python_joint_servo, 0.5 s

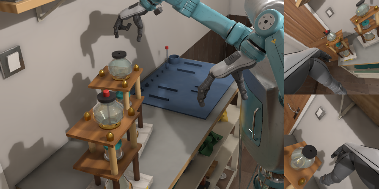R joints 130 31 -81 90 70 -101 63, 577 -182 432, 15 -11 -98, 96 -21 17, 47, tips 15 3 124, 15 86 126, 6 44 74. L joints 124 64 -50 130 105 -115 67, 341 269 401, 0 0 -100, -100 0 0, 96, tips 15 12 123, 21 -106 124, 4 -106 125. Torso joints 248. Base. Camera 595 1044 878, -4 -87 -50, -100 8 -6
right.servo_j([2.272, 0.544, -1.418, 1.563, 1.215, -1.757, 1.091])
right.gripper.move(0.047)
right.move_thumb(0.015, 0.003, 0.124)
right.move_index(0.015, 0.086, 0.126)
right.move_middle(0.006, 0.044, 0.074)
left.servo_j([2.162, 1.123, -0.867, 2.273, 1.828, -2.008, 1.175])
left.gripper.move(0.096)
left.move_thumb(0.015, 0.012, 0.123)
left.move_index(0.021, -0.106, 0.124)
left.move_middle(0.004, -0.106, 0.125)
torso.move(0.248)
base.move(0.000, 0.000, 0.000)

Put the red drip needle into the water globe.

right.servo_j([2.288, 0.998, -1.438, 2.088, 1.091, -1.713, 0.987])
right.gripper.move(0.028)
right.move_thumb(0.015, 0.013, 0.124)
right.move_index(0.015, 0.074, 0.126)
right.move_middle(0.006, 0.043, 0.074)
left.servo_j([2.161, 1.124, -0.867, 2.275, 1.827, -2.008, 1.176])
